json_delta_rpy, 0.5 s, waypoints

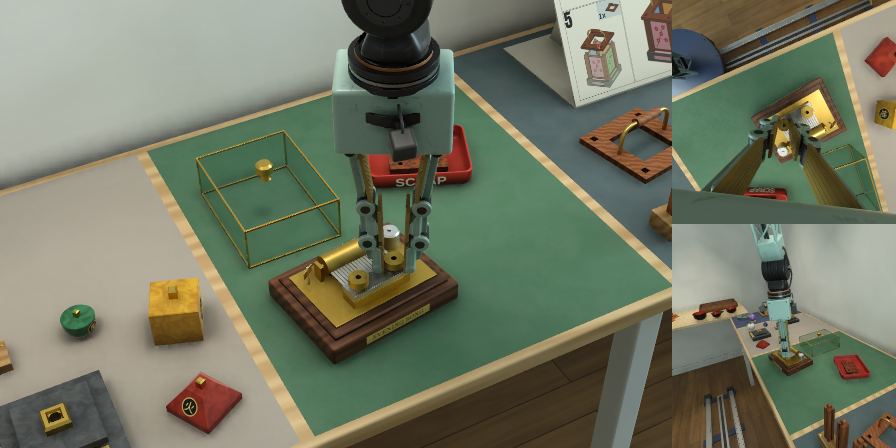R 551 -426 85, 0 0 -100, 88 -48 0, 22. Camera 942 328 862, -30 -69 -66, -91 42 -4

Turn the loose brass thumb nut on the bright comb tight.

{"arm": {"position": {"x": -0.6, "y": 1.1, "z": -0.1}, "rotation": {"roll": 0.1, "pitch": -0.2, "yaw": -47.4}, "grip": 0.00}}
